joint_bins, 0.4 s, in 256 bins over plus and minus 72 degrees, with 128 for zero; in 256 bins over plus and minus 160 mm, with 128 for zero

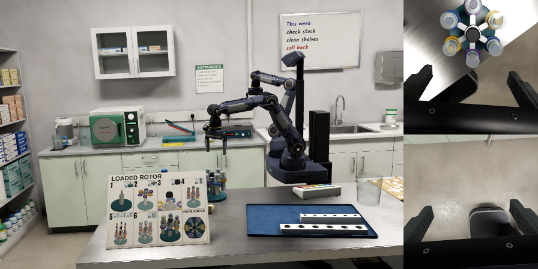R joints 43 -25 3 87 -25 92 41, 170 -494 423, 1 -28 -96, -100 -4 0, 110. L joints -3 33 -20 59 -9 84 33, 548 361 256, 0 0 -100, 72 -69 0, 108. Torso joints 589. Base. Camera 662 2105 690, -2 -98 -19, -100 3 -4

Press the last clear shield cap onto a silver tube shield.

128 128 128 128 128 128 128 255 128 127 128 129 128 127 128 255 128 128 128 128
